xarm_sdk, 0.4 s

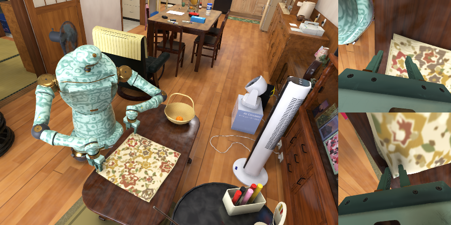R 639 -62 484, 10 7 -99, 80 59 12, 21. L 435 213 548, -17 0 -99, 78 62 -13, 57. Camera 1501 -81 1598, -69 38 -62, 42 90 9
right.set_servo_cartesian([639.3, -61.6, 483.9, 172.9, -0.1, 126.3])
right.set_gripper_position(158)
left.set_servo_cartesian([435.0, 212.6, 547.9, -172.2, -5.8, 127.7])
left.set_gripper_position(443)

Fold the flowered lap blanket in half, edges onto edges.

right.set_servo_cartesian([641.0, -62.0, 484.6, 173.0, 0.3, 126.0])
right.set_gripper_position(85)
left.set_servo_cartesian([435.5, 212.7, 547.5, -172.2, -5.8, 127.7])
